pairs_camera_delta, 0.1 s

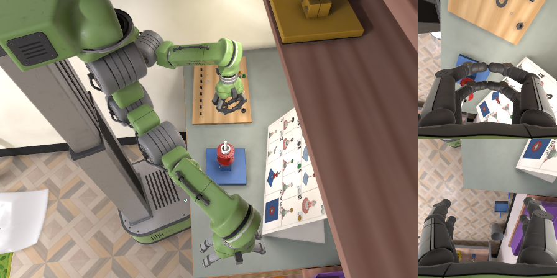R 60 283 764, 5 53 85, 98 -19 7, 126, tips 18 -74 147, 18 74 147, -18 74 147, -18 -74 147. L 77 -112 1107, 8 58 81, 92 -35 16, 0, tips 19 8 131, 18 -8 131, -18 -6 131, -18 7 130. Base. Camera 1062, -5 -53 -85

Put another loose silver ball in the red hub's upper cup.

R: position x=+0 y=+0 z=+0 rotation rx=+0.0 ry=+0.1 rz=+0.0 | L: position x=-10 y=+47 z=-49 rotation rx=+1.4 ry=-2.8 rz=-2.2 grip=-1 thumb thumb_x=+0 thumb_y=-3 thumb_z=-1 index index_x=+0 index_y=+4 index_z=-3 middle middle_x=+0 middle_y=+3 middle_z=-1 ring ring_x=+0 ring_y=-3 ring_z=-1 | base forward=+0 left=+0 turn_left=+0.0
